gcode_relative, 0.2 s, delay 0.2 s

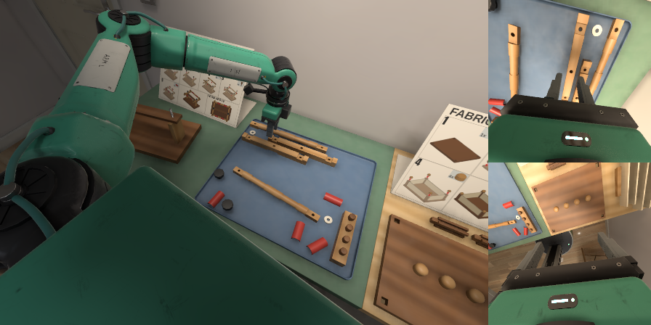R 462 -320 387, 0 0 -100, 0 -100 0, 110. L 612 294 111, -1 1 -100, 99 16 -1, 31. Base. Head 37 53. Camera 115 44 651, 48 36 -80, 60 -80 0

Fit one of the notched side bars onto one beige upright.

T1 G91 G1 X-0.4 Y0.4 Z0.3
T2 G91 G1 X0.8 Y-0.6 Z-11.7
